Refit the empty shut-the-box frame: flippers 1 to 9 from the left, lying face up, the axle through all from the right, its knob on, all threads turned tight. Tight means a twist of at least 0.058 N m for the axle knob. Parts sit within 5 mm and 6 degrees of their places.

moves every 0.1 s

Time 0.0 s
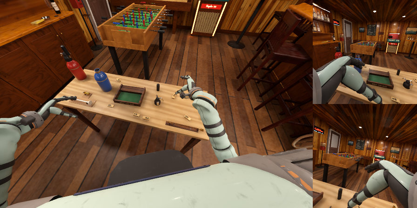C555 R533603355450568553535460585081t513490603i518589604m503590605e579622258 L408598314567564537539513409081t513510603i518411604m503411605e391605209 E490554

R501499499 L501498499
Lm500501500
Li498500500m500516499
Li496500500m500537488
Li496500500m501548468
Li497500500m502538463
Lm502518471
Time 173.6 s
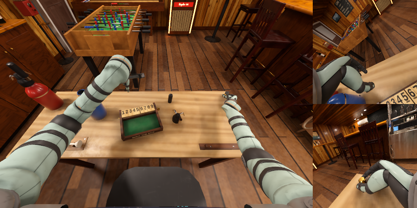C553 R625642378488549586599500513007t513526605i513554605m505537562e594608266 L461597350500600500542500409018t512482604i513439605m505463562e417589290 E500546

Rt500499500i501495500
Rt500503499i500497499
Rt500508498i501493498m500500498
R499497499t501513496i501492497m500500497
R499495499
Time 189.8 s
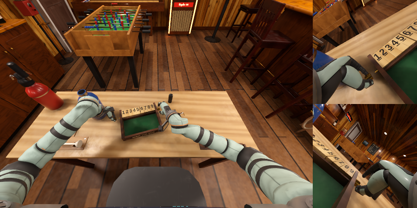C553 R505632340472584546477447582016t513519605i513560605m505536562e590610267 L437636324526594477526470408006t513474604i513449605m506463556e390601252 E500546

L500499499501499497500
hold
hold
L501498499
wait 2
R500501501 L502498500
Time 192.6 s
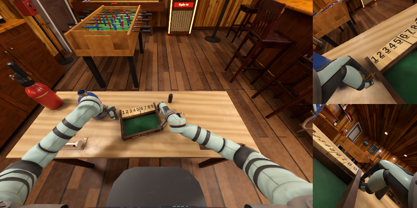C553 R504636343471584546476447582004t513528604i513551605m506536558e588611267 L440636325528593478526471408006t513474604i513449605m506463556e392602253 E500546

L504498500
Rm500500497 L504499500
L504499500
L504498500
L503498500
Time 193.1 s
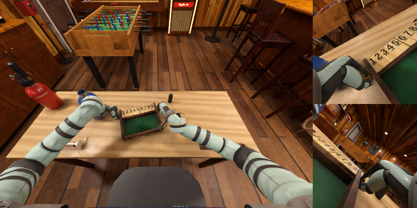C553 R504636342471584546476447582004t513528604i513551605m506537555e588611267 L442636326528593478526471408006t512474605i513449605m506463556e393603254 E500546

Rm500501498
L502499499
hold
hold
Lt501493498i501507499
Lt502492497i501508498
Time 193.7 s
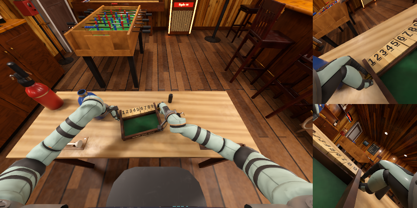C553 R504636343471584546476447582004t513528604i513551605m506538553e588611267 L443636326528593478526471408006t512474605i513449605m506463556e393603255 E500546

Lt502491497i502509497m500500499
Lt502490497i502510497m500500498
Lt502489497i502511497
Lt501490497i501509497m500500498
R500498499499500500500 L501498499t501488496i501512496
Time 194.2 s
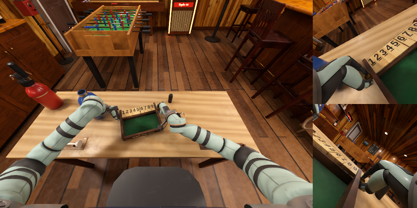C553 R504636343471584545476448582004t513528604i513551605m506538553e588611267 L443636326528593478526471408005t513474604i513450606m506463553e393603254 E500546

R500498500497500499500t501511497i502488496 L501498499502500500500
R500498501492500498500 L501498499505500501500t502489497i502511497
R500497502481500495500e498481527 L501498498511500503500t501493498i501507498
R499497503472500492500t501512496 L501498496517499505500t501495499i501506498m500500501
R499498504466500490500 L501498496521499506500t501494498i501508497
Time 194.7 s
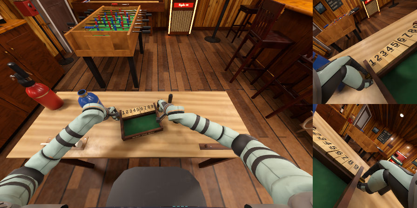C553 R504637343478595521474473593004t513528604i513551605m506538552e586604278 L443636326524597494527487405005t513474604i513449606m506463553e393605249 E500546

R499498505463499489500e479467543 L501499496522500506500t501492498i502509497
R498498505462499489500e472466541 L502499496523500506500t501491498i502510497
R498499505463500490500 L501499496523500506500t501489497i502511497m500500499
R498499504464500490500 L501499496521500506500t501488497i501512496
R499500503468500491500 L502499496519500506500t501487496
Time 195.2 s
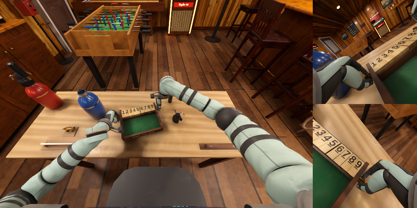C553 R504637344500586448476550583004t513527604i513551605m506538552e569587297 L443636325511592537526533409005t513474604i513450606m506463553e395610233 E500546

R499499502478500494500 L502499497514500504500
R499498500488500497500 L501499498508500502500i502512495
R500498499495500499500 L501498498504500501500t501491497i501509497
Lt501495499i501505499
R501499499502501500500 L501499499499500500500t500498500i500502500
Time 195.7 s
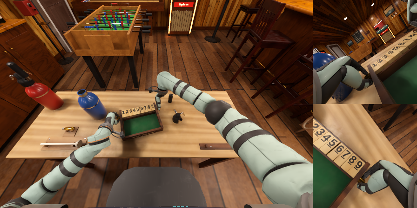C553 R503636344503576435478564573004t513528604i513551605m506538552e558581301 L443636325509588547524544413005t513474604i513449606m506463553e396611227 E500546

R501498498505501501500 L500499500497500500500t500501500i500501500
R501498498512500504500 L500498501492500499500t500501500i500499500e497497513
R502497497521500506500 L500498502486500497500t500502500i500499500
R503497495531500508500 L500498503479499496500t500502500i500498500
R503498493538500511500 L500497503473499495500t500505499i499493499m500500502e501495536
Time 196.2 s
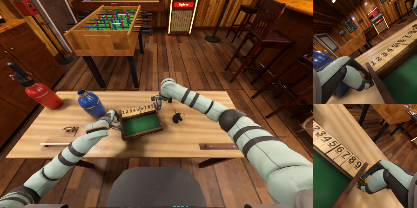C553 R504636344496592462474536590004t513527604i513551605m506538552e573588296 L443636326513595527527523406009t513477605i513447606m506463553e396610235 E500546

R503498492542500513500 L500497503470500494500t500507499i500493499m500502503
R502499492543500513500 L500498503470501494500t500504500m500501506
R502500493539500511500 L500498502472501495500t500501501i500498500
R502500494534500509500 L500499501476500496500m500500505
R500500495524499507500 L500499501483500497500t500499500m499499504
